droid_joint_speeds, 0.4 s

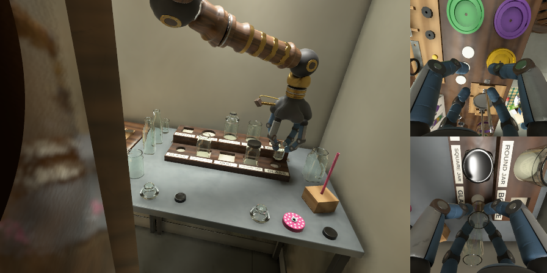R joints -28 65 108 91 -63 -74 -19, 620 -444 112, 0 0 -100, 62 -78 0, 35, tips 0 -28 178, 28 -1 178, 1 26 178, -26 0 179. L joints 73 59 -104 108 56 -88 85, 574 355 167, 0 0 -100, -71 -71 0, 59, tips 0 39 179, 40 0 179, 0 -39 179, -39 0 179. Torso joints 511. Base. Camera -99 -190 493, 88 3 -47, 7 -99 7

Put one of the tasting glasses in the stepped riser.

[-0.01, -0.05, 0.04, -0.06, 0.04, 0.06, 0.03, 0.90, 0.000, 0.000, 0.000, 0.000, 0.000, 0.000, 0.000, 0.000, 0.000, 0.000, 0.000, 0.000, 0.00, 0.00, 0.00, 0.00, 0.00, 0.00, 0.00, 0.70, 0.000, 0.000, 0.000, 0.000, 0.000, 0.000, 0.000, 0.000, 0.000, 0.000, 0.000, 0.000, 0.002, 0.000, 0.000, 0.000]
